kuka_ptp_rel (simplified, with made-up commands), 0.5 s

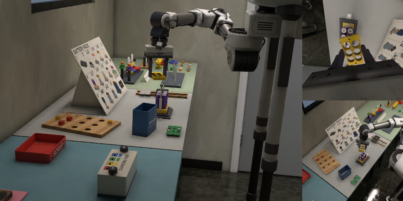R joints 79 106 -75 131 -69 89 -55, 577 -53 166, 1 0 -100, 94 34 1, 50. Torso joints 588. Base. Camera 381 1662 548, 12 -95 -28, -99 -14 4

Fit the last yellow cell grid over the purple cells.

PTP_REL {A1 1.09, A2 -0.15, A3 2.45, A4 3.92, A5 1.72, A6 0.00, A7 19.54}
GRIP(41.1)
SET_torso({t1 1.8})
